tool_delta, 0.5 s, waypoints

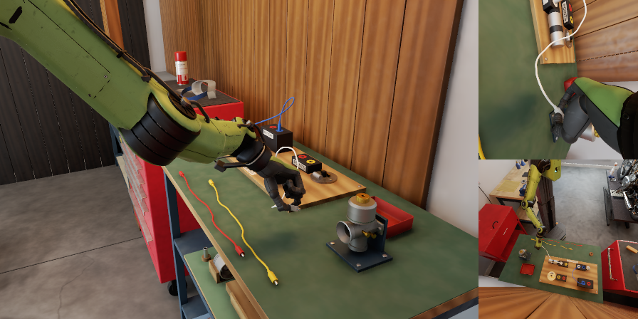R 113 436 741, 35 79 -51, 66 17 73, 2, tips 18 35 106, 18 58 107, 6 45 63, -10 44 55. Base. Camera 518, -1 38 93, 100 3 0

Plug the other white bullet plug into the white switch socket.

R543530515466505475498t499504498i501495498m500499500r500500500 B500500500
